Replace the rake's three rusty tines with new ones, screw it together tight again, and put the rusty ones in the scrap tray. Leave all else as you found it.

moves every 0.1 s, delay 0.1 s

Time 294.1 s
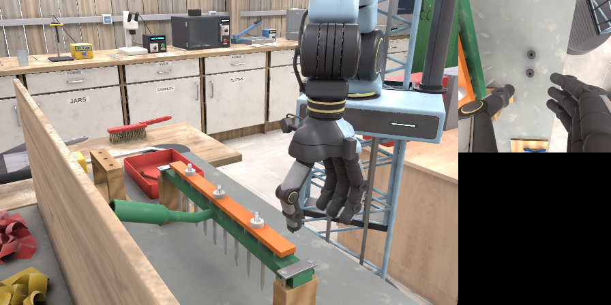C521 R538594413500600500586499552063t500449676i530536678m500535678r470536678e556429479

R499527499t500512500i500495500m500496500r500496500
R497526498t500512500r500498500e495513478
R495523498t500508500i500499500r500499500e495513480
R495520497t500502499i500497499m500498499r500497499
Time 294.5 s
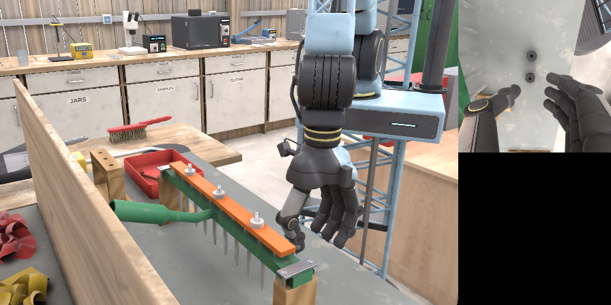C521 R537605412501600500586499551045t500462676i530530678m500530678r470530678e552435470

R495514498t500501500i500499500m500499500r500499500
R496510498t500504500
R498505499t500502500
Rt500505499i500498499m500498499r500498499
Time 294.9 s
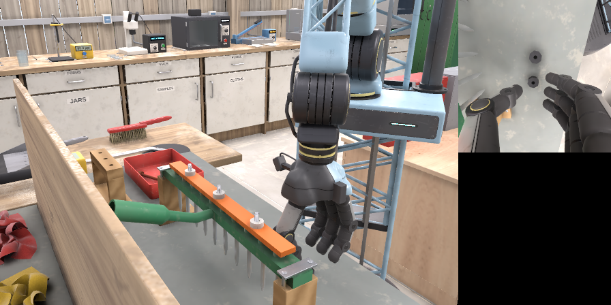C521 R536611411501600500586499552041t500465676i530529678m500529678r470529678e550439464

Rt500502500i500501500m500501500r500501500
Ri500499500m500499500r500499500
R500500500500501500500i500501500m500501500r500501500
R499506500500508500500t500501500
R499512499500516500500i500501500m500501500
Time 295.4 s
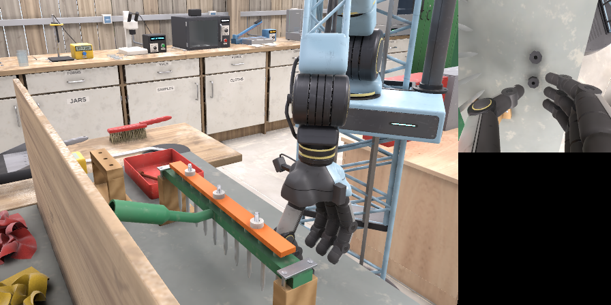C521 R536611411500600500586500551038t500467676i530529678m500529678r470529678e550439464

R499516499500514500500
R499517499500507500500
R499515500
R500512500
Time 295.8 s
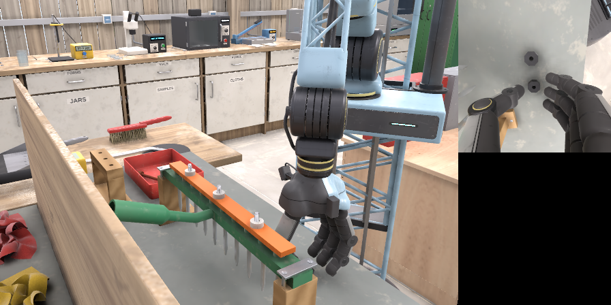C521 R535617411501600500593499536038t500468676i530529678m500529678r470529678e549443459

R500507500
hold
hold
hold
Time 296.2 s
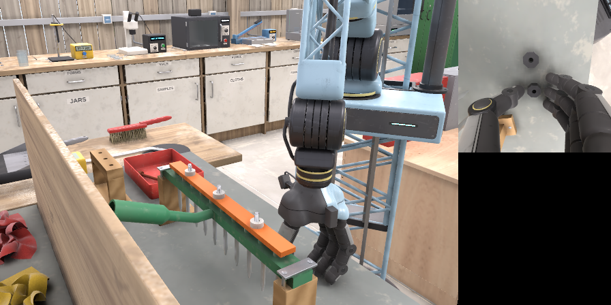C521 R535621411501600500593499536038t500468676i530529678m500529678r470529678e548445456

Rt500501500i500499500m500499500r500499500
Rt500504500i500496500m500496500r500496500
Rt500508500i500492500m500492500r500492500
Rt500510500i500490500m500490500r500490500
Rt500501500i500500501m500499500r500500501
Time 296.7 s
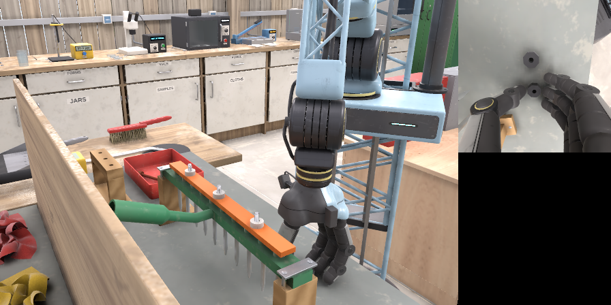C521 R535620411501600500593499536028t500473676i530524678m500524678r470524678e548445456

Rt500504499i500499500m500499500r500499500
Rt500507497i500498498m500496498r500498498
Rt500511496i500495498m500494498r500495498
R500499500t500509497
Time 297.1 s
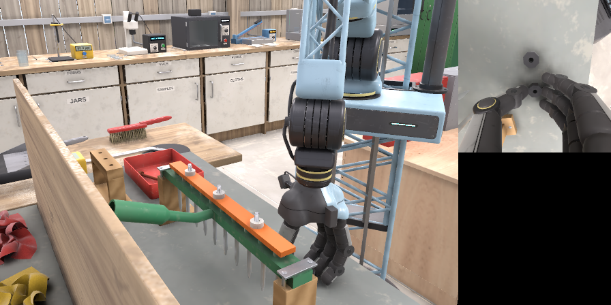C521 R535620411501600500593499536023t500477675i530521677m500523678r470521677e548445456

R500491500i500497500m500492498r500497500
R500481500m500490498
R501467501i500498500m500489497r500498500
R501456500500499500500
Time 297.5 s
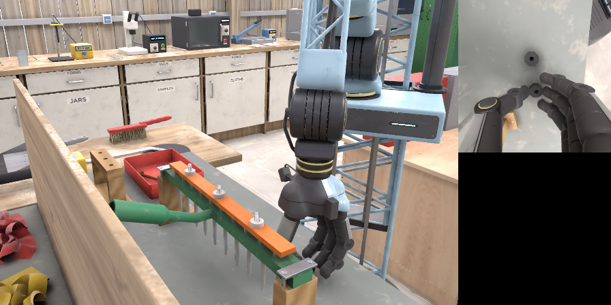C521 R535615411500600500593499536022t500479674i530517677m500524679r470517677e549443459

R500449500500494500500m500488497r500498500e515473537
R499447500500488500500t500507499i500499500
R498446499500483500500
R495445498501481500500
